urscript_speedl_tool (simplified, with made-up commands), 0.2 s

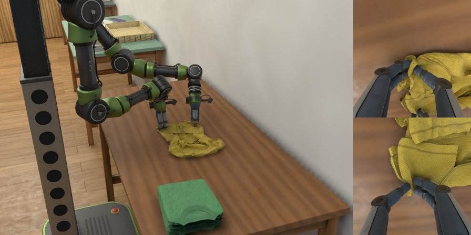R -94 857 1700, 5 100 -3, 31 -5 -95, 4, tips 0 -12 146, 12 9 147, -12 9 147. L 68 856 1726, 0 100 -5, -3 -5 -100, 3, tips 0 10 146, 12 -9 148, -12 -10 148. Base. Camera 876, -1 43 90, 100 3 0

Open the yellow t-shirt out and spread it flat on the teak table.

right: speedl(in_tool([0.000, 0.004, 0.000, 0.00, 0.00, 0.00]), a=5)
right: rq_move(255)
right: set_thumb([0.000, -0.009, 0.003])
right: set_index([0.000, -0.005, 0.000])
right: set_middle([0.000, -0.014, 0.001])
left: speedl(in_tool([0.000, 0.000, 0.000, 0.00, 0.00, 0.00]), a=5)
left: rq_move(255)
left: set_thumb([0.000, 0.008, 0.002])
left: set_index([0.000, 0.014, 0.002])
left: set_middle([0.000, 0.015, 0.003])
set_base([0.000, 0.000, 0.00])
